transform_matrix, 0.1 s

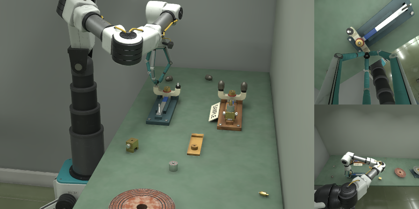R 348 -147 95, -1 0 -100, -96 -29 0, 16, tips 0 -13 199, 13 7 199, -12 8 199. Base. Camera 481 -2004 795, -6 91 -40, 100 7 -1
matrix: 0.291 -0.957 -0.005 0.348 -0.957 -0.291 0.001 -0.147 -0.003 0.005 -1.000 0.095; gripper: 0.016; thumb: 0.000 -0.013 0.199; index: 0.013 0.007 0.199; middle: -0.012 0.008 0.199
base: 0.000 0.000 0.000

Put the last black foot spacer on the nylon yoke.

matrix: 0.290 -0.957 -0.005 0.348 -0.957 -0.290 0.002 -0.147 -0.003 0.005 -1.000 0.087; gripper: 0.000; thumb: 0.000 -0.008 0.197; index: 0.003 0.003 0.196; middle: -0.003 0.002 0.195
